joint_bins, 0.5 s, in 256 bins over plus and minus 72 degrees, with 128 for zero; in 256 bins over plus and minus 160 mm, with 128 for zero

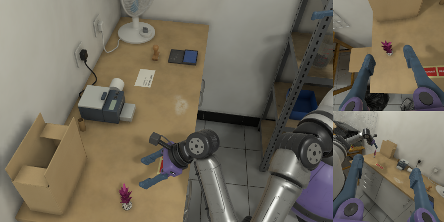R joints 59 37 0 140 -74 69 14, 282 -114 428, 18 98 -7, 98 -18 4, 100. L joints -41 55 75 137 -132 102 51, 281 611 193, 44 56 -70, 81 -59 4, 63. Torso joints 181. Camera -149 852 965, 56 -40 -72, -58 -81 1

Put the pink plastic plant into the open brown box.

128 128 128 128 128 128 128 255 126 128 124 125 122 128 130 161 128
